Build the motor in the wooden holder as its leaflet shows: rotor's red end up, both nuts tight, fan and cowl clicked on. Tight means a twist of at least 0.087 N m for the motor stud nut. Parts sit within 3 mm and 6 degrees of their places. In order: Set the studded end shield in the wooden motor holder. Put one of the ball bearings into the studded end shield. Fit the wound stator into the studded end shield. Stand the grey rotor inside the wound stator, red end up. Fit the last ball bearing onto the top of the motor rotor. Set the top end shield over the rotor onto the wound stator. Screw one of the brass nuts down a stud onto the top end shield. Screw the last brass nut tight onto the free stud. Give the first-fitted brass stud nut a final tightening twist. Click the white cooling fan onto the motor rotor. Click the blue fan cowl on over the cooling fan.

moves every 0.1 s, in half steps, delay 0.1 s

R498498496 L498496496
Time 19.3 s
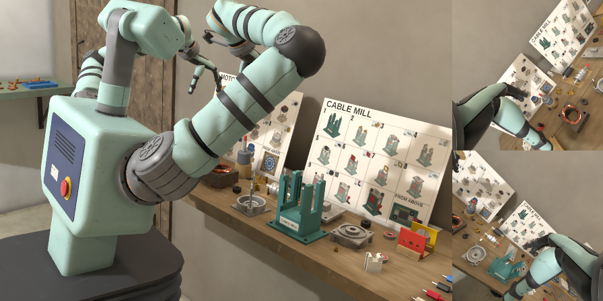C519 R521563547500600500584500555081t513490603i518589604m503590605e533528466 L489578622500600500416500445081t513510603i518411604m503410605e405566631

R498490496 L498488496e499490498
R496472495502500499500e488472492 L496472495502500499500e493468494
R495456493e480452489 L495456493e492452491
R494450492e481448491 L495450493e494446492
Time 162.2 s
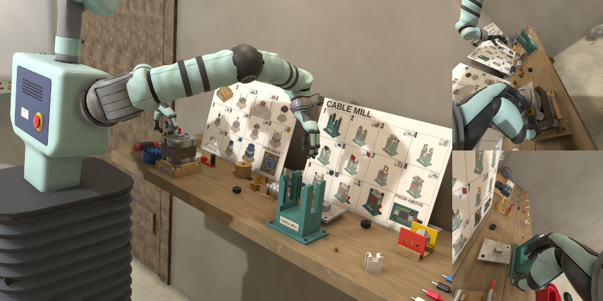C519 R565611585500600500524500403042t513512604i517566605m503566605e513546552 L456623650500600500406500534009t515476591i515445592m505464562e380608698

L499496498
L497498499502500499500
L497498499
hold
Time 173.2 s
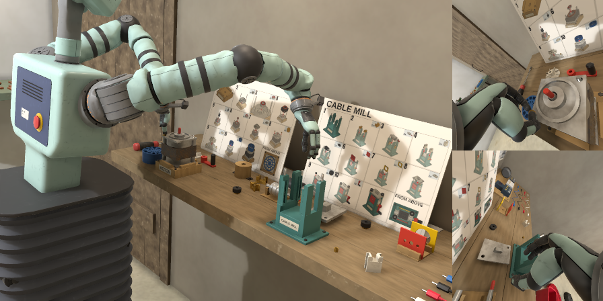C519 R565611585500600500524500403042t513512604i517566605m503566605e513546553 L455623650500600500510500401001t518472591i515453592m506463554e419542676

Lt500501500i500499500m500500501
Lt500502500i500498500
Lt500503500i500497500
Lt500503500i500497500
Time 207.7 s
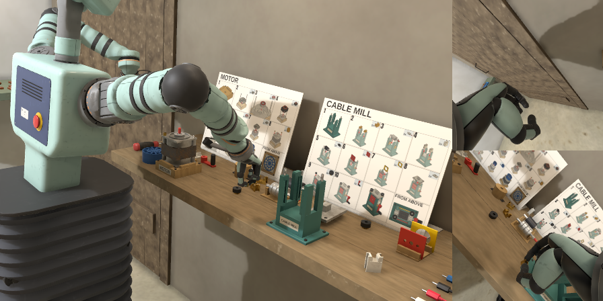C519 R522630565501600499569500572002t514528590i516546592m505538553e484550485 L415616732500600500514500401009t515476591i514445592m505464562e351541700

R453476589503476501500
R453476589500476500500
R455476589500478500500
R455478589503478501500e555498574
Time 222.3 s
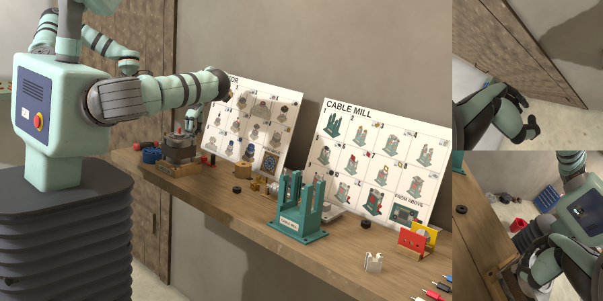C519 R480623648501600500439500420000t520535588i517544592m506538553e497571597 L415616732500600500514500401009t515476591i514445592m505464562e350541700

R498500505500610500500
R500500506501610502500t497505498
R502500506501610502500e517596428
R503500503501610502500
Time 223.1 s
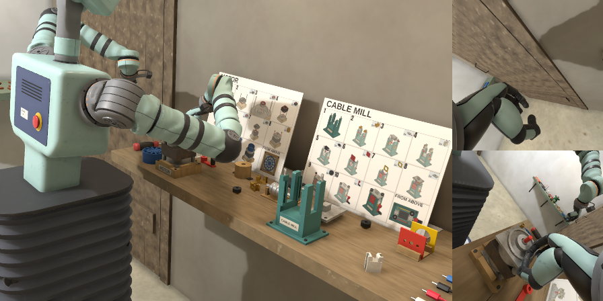C519 R479623648501600499427501568000t518535589i517543591m506538553e505607569 L414616733500600500514500401009t515476591i514445592m505464562e350541700

R510498498503594501500
R510498498503550501500
Rt499506497
hold
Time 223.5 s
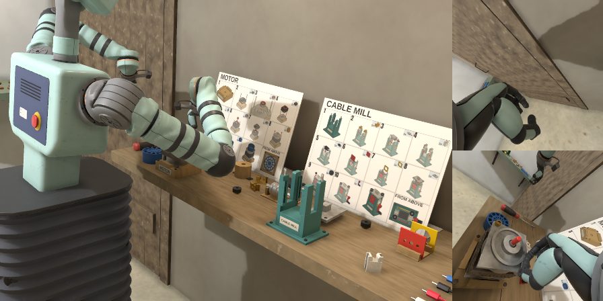C519 R479623649500600500481500598000t516535589i516542591m506538553e502614564 L414617733500600500514500401009t515476591i514445592m505464562e351541700

hold
hold
R512498497500502500500i502492495
Rt499502499i501497498m500500502
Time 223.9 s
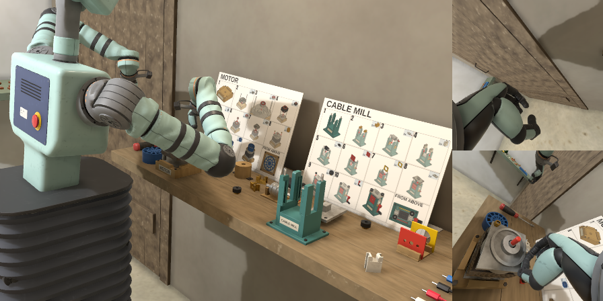C519 R479623649500600500481500598000t516534589i516542591m506538553e502614564 L414617733500600500514500401009t515476591i514445592m505464562e351541700

Rt498494501i499506500m500499506
R510496498502492499500t498489503i498512501m500499505
R510494498502452499500t498490502i498513501m500499507
R509492501500410500500t499493501i498512501e511470521
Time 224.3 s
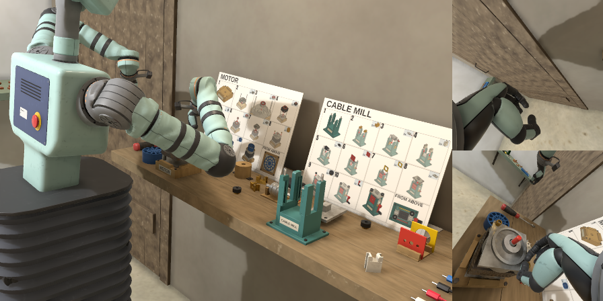C519 R479623648500600499474501597002t515528591i516549591m506537558e503614564 L415616732500600500514500401009t515476591i514445592m505464562e351541700

R503494501501390502500i499506500e513454536
R496494500501386502500i500501500
R492492497500386500500i500498500m500500501
R494492496500386500500
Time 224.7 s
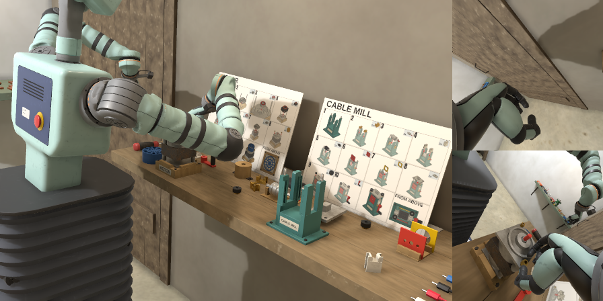C519 R480623649500600499412501547010t515524591i514557591m506537562e506604570 L415617733500600500514500401009t515476591i514445592m505464562e350541700

R497494497501388502500e488414575
R498496496501388502500
R498496496502386499500
R498496496502386499500
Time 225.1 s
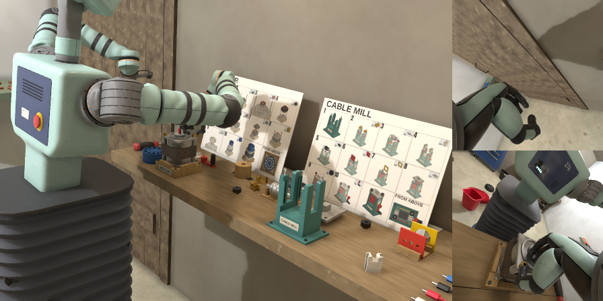C519 R479622648499600499407499463010t514523591i515555591m506536562e504585586 L415617733500600500514500401009t515476591i514445592m505464562e350541700

R498496494501386497500
R500496494501386497500
R501496493501386497500
R501496493501386497500
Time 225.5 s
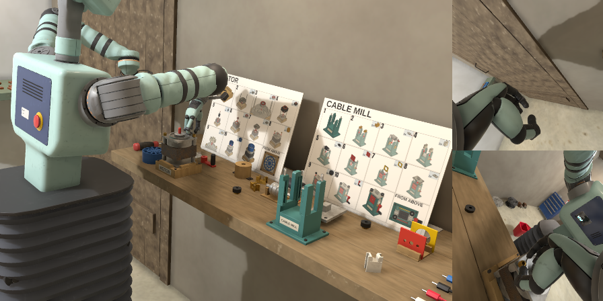C519 R479622648499600500467500405010t514523591i515555591m506536562e493566600 L415617733500600500514500401009t515476591i514445592m505464562e350541700

R501498493499386498500e471454514
R501500493499384498500
R502498495501386497500
R501496497502386499500
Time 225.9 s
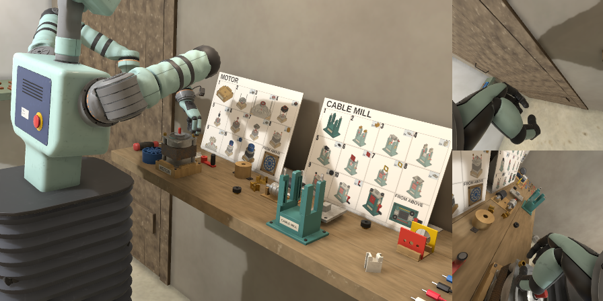C519 R480622648500600500552500414010t514523591i515555591m506536562e488554603 L415617733500600500514500401009t515476591i514445592m505464562e350541700

R501496497500386500500e521470472
R503498497500388500500
R503498497500390500500
R501498497500390500500
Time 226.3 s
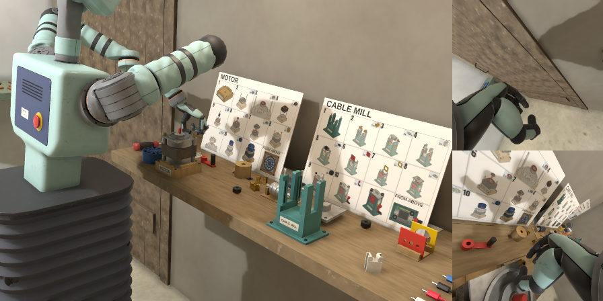C519 R480622648500600500599500485010t514523591i515555591m506536562e492546596 L415617733500600500514500401009t515476591i514445592m505464562e350541700

R500498500501388502500
R500500500501388502500
R502500499501388502500
R502502499501388502500
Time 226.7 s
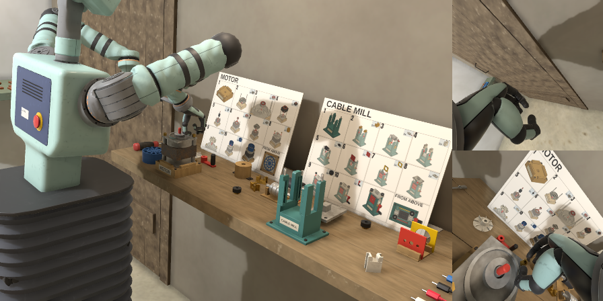C519 R480623648500600499576500565010t514523591i515555591m506536562e501543583 L415617733500600500514500401009t515476591i514445592m505464562e350541700

R502502499501388502500
R502500499502396504500
R503496501503438503500
R503496501503480503500
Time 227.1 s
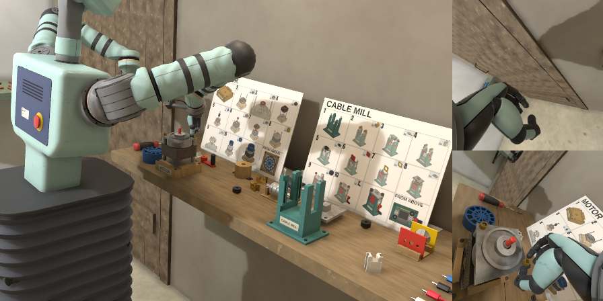C519 R480623648501600499507500600010t514523591i515555591m506536562e510546567 L415617733500600500514500401009t515476591i514445592m505464562e350541700

hold
hold
hold
hold
Rt500505500i500495501
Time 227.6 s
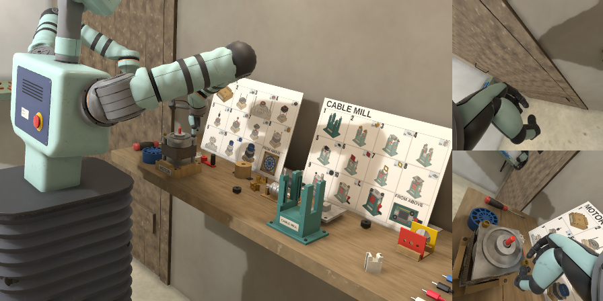C519 R481623649500600500503500600010t514523591i515555591m506536562e511546566 L415617733500600500514500401009t515476591i514445592m505464562e350541700

hold
Ri501495500
Ri501494500
Ri501494500
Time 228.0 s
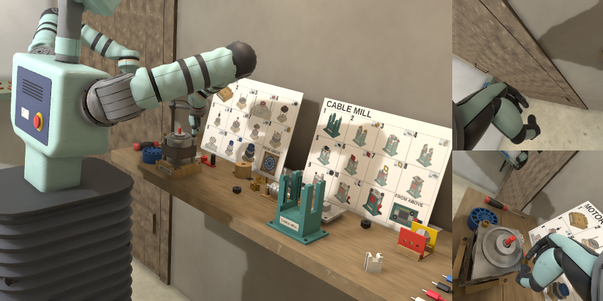C519 R481623649500600500503500600003t515528591i515550592m506536562e511546566 L415617733500600500514500401009t515476591i514445592m505464562e350541700

Rt500501500i500499500
Rt500499499i500498498
Rt501502498i501495497m500500499
Rt501506496i502491495m500500497
Rt501508496i502489494
R500498494500526500500m500500497
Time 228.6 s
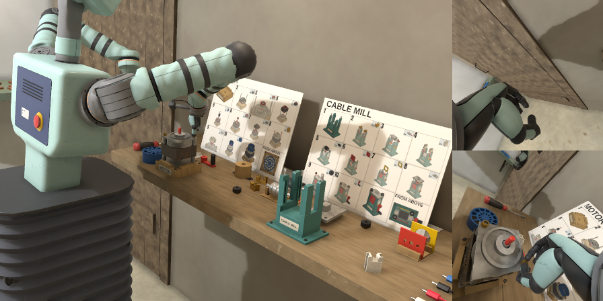C519 R481623649500600500504500600001t515529590i516548592m506537561e511546566 L415617733500600500514500401009t515476591i514445592m505464562e350541700

R500498494498572501500t501508497m500500497
R500498496500602500500i502489494
R500496496502612499500m500500497
R498498496501616497500
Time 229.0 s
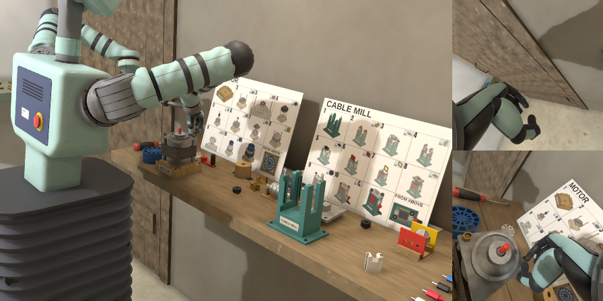C519 R481623648499600499547501588000t515529589i516548592m506537558e508546572 L415617733500600500514500401009t515476591i514445592m505464562e350541700

R498498496499616498500
R498498496499614498500m500500498
R497498497499614498500
R497498497499616498500
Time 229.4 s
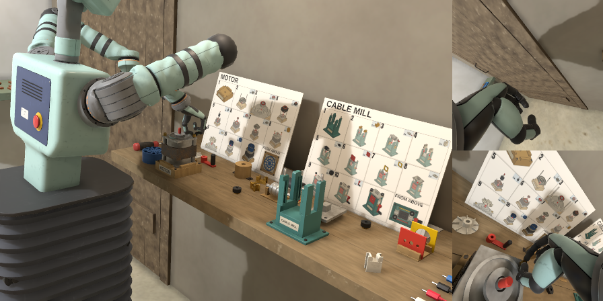C519 R481623648499600500598501521000t515529590i517547593m506537555e497545589 L415617733500600500514500401009t515476591i514445592m505464562e350541700

R497500497500616500500m500501498
R497500497502614499500e473542540
R497500497499614498500
R497500499500614500500
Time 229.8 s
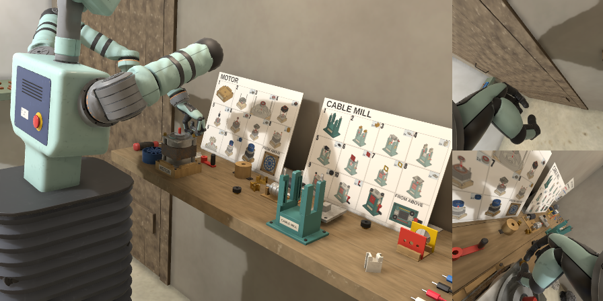C519 R480623648500600500579501439001t515529590i517547593m506537553e489550600 L415617733500600500514500401009t515476591i514445592m505464562e350541700

R497500499500614500500
R497500499500614500500
R498500501500614500500
R500500500500614500500e536568476
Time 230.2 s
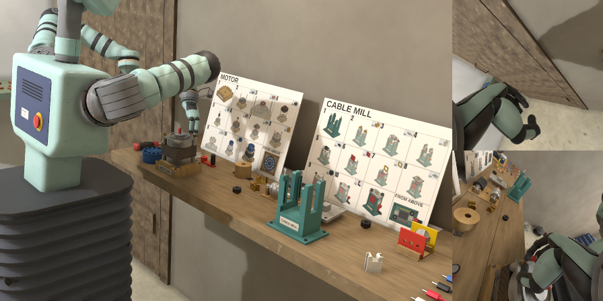C519 R480623648500600500505500400001t515529590i517547593m506538553e489559603 L415617733500600500514500401009t515476591i514445592m505464562e350541700

R500500500500614500500
R500500500500616500500
R502500499500616500500
R501500497500614500500
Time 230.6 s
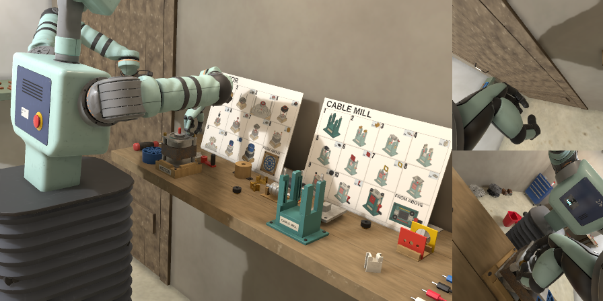C519 R479623649501600500427501432001t515529590i517547593m506538553e498574595 L415617733500600500514500401009t515476591i514445592m505464562e350541700

R503500497501614502500e533600423
R503500497501616502500
R503500497501618502500
R503500497501616502500
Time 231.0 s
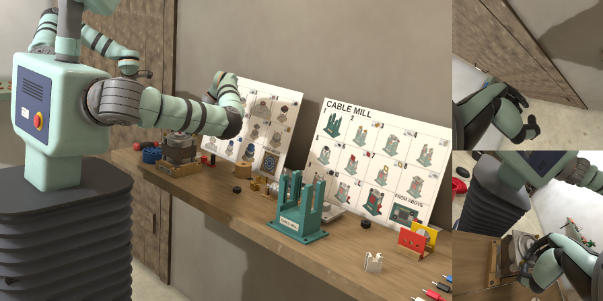C519 R480623649501600499401501511001t515528590i517546592m506538553e505594579 L415617733500600500514500401009t515476591i514445592m505464562e350541700

R502500495501614502500e488580442
R502500495503616501500
R502500495503616501500
R502498495503588501500
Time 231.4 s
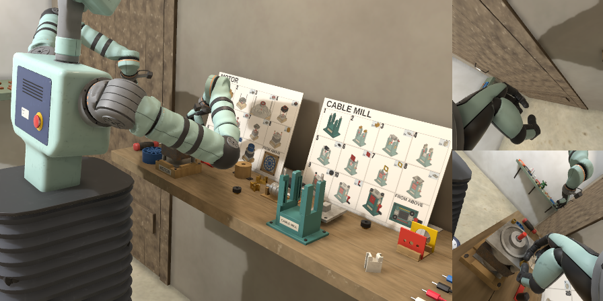C519 R480623649501600499445501583001t514528590i517546592m506538553e504610567 L415617733500600500514500401009t515476591i514445592m505464562e350541700

R500498496503542501500
hold
hold
hold
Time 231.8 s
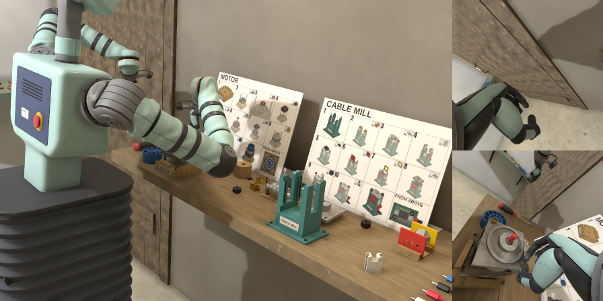C519 R481623649500600500482500598001t515529590i517547593m506538553e503614564 L415617733500600500514500401009t515476591i514445592m505464562e350541700

Rt501504498i500495497
R500496496t499500500i500499500
Rt500499500i500501500
R500496496500494500500t500498500i500502500
R498494496500452500500t500497500i500503500
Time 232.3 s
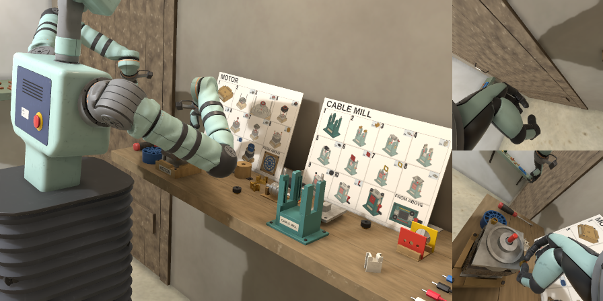C519 R481623649500600500482500598001t514529590i517547593m506538553e503614564 L415617733500600500514500401009t515476591i514445592m505464562e350541700

R497492497500408500500t500496500i500503500e509472522
R499492498500390500500t500495500i499507499m500499504e513454536
R498494501500388500500t500498500m500500505e514436548
R497496499501386502500i498504499m500500506
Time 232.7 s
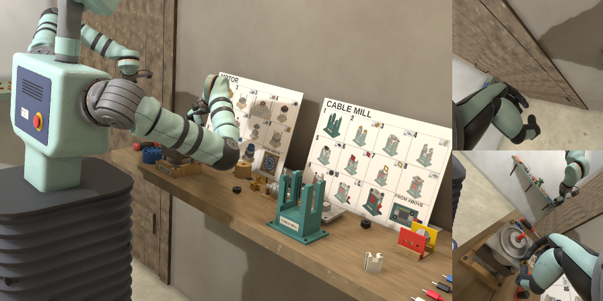C519 R480622649501600499431501573007t514525590i516551593m506537553e505608568 L415616733500600500514500401009t515476591i514445592m505464562e350541700

R497496497499386503500m500500505
R497494497500388500500m500500504
R497494497502388499500m500499503
R498494494502386499500
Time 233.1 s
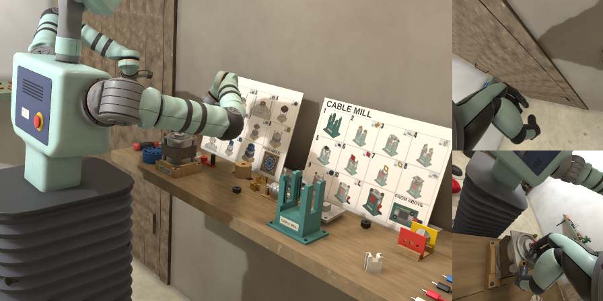C519 R480622649500600499400500495009t514524590i515555592m506537560e506589582 L415617733500600500514500401009t515476591i514445592m505464562e350541700

R498496494500386500500
R500496494499386498500
R500496494501386497500
R500496494501386497500
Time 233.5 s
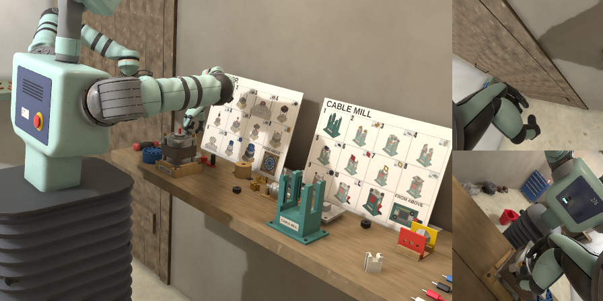C519 R480622649499600500439499421009t514524590i514555592m506536562e496569598 L415617733500600500514500401009t515476591i514445592m505464562e350541700

R501498493501386497500e459446526
R501498493499386498500
R502498495499384498500
R502498495500384500500e501464491
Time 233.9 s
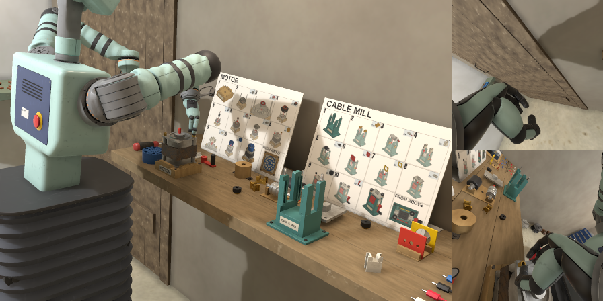C519 R480622648500600500520500402009t514524590i514555592m506536562e488556603 L415617733500600500514500401009t515476591i514445592m505464562e350541700

R500498496500386500500
R501498497502386499500
R504496498502388499500
R503498497500388500500e539480453
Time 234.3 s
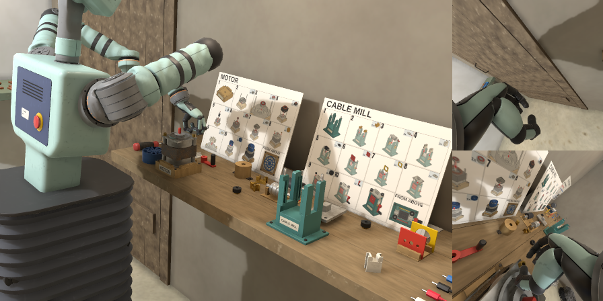C519 R480622648500600500589500454009t514524590i514555592m506536562e490547599 L415617733500600500514500401009t515476591i514445592m505464562e350541700

R501498497500388500500
R500500500501388502500
R500500500501390502500
R502500499501390502500
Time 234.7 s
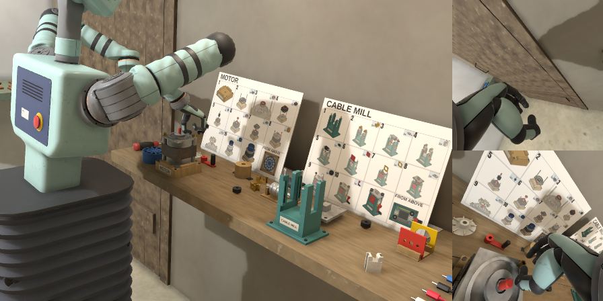C519 R481622648500600500592500538009t514524590i514555592m506536562e499543587 L415617733500600500514500401009t515476591i514445592m505464562e350541700

R502500499501388502500
R502500499501388502500
R502500499501396502500
R503498501503436503500
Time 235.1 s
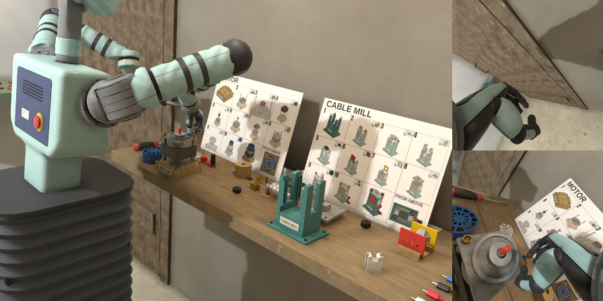C519 R480623648501600499531501595009t514524590i514555592m506536562e509546570 L415617733500600500514500401009t515476591i514445592m505464562e350541700

R503496501503480503500
hold
hold
Rt500502501i500497500
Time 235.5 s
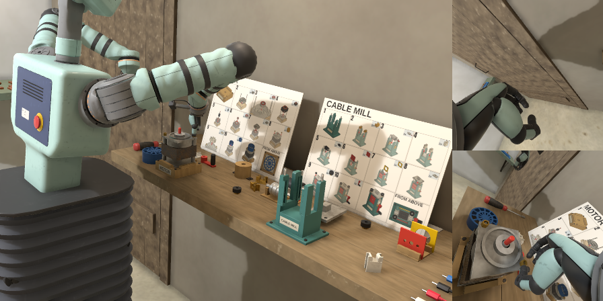C519 R481623649501600500503500600009t514524590i514555592m506536562e511547566 L415617733500600500514500401009t515476591i514445592m505464562e350541700

Rt500504501i500495500
Rt500504500
Ri500495500
Rt500502500i500495500
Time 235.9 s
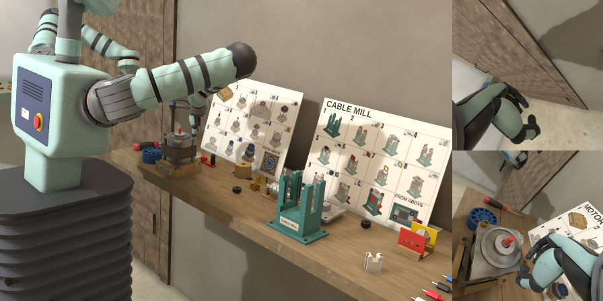C519 R481623649500600500504500600004t514527591i515551592m506536562e511547566 L415617733500600500514500401009t515476591i514445592m505464562e350541700

Ri500495500
Rt500502500i501495500
Rt500500499i500498498
R498500496500508500500t501502498i501496497m500500499
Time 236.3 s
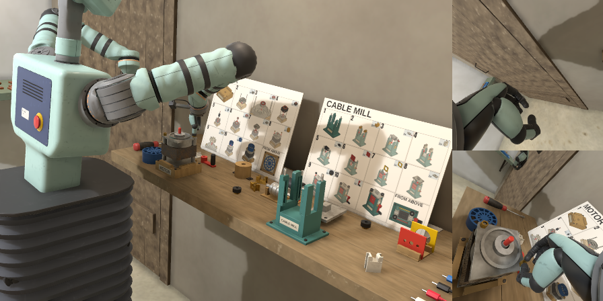C519 R481623649500600500504500600001t514528591i515547593m506536562e511547566 L415617733500600500514500401009t515476591i514445592m505464562e350541700

R500500496498548501500m500500498
R500500496498590501500t501504498i501495498
R498500496500610500500t501505499i501494498m500500498
R498498494502614499500t500506498i501494498m500500497
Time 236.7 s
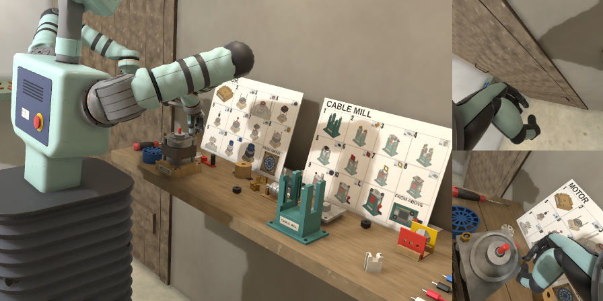C519 R481623649499600499547501588001t515528590i516547591m506536560e509547570 L415617733500600500514500401009t515476591i514445592m505464562e350541700

R496498495501614497500i501493497
R497500497499616498500t501507497m500500497
R497500497499616498500t501508496i501492496
R497500497499614498500
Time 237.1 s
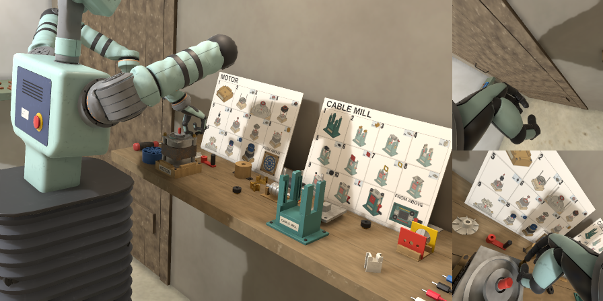C519 R481623648499600500598501521001t514528591i515547592m506536557e499545587 L415617733500600500514500401009t515476591i514445592m505464562e350541700

R497500497499614498500t502510495i502491495m500501498
R497500497499614498500e465534545
R496500500500614500500
R496500502500614500500m500501498
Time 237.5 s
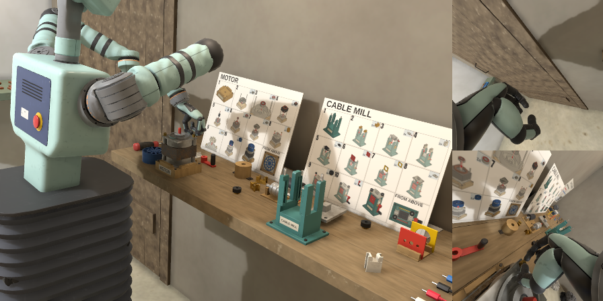C519 R480623648500600500579500439001t514528591i517547592m506537555e490549599 L415616733500600500514500401009t515476591i514445592m505464562e350541700

R498500501500614500500
R498500501500614500500e504554509
R499500503500614500500
R501500502502614499500
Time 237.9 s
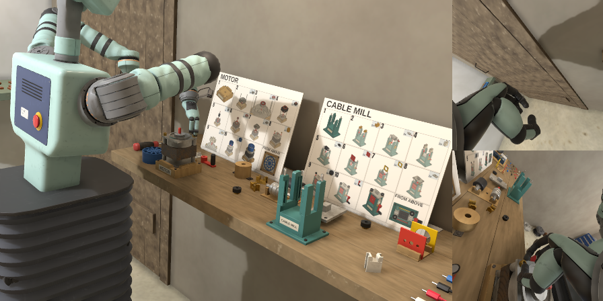C519 R480623648500600500505500400002t514529591i517547592m506538553e488558603 L415617733500600500514500401009t515476591i514445592m505464562e350541700

R500500500500614500500
R500500500500614500500
R502500499500614500500e552588443
R502500499500616500500
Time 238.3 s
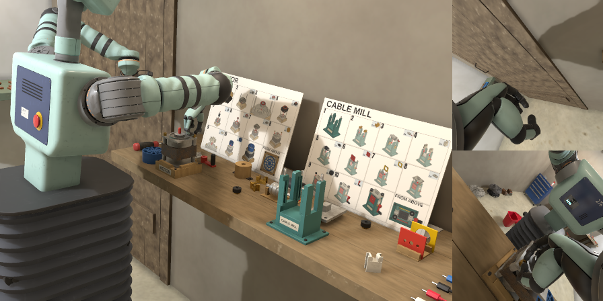C519 R479623649501600500427501431002t515529591i517547592m506538553e496571597 L415617733500600500514500401009t515476591i514445592m505464562e350541700

R502500499501616502500
R503500497501616502500
R503500497501614502500
R503500497501614502500e501594430
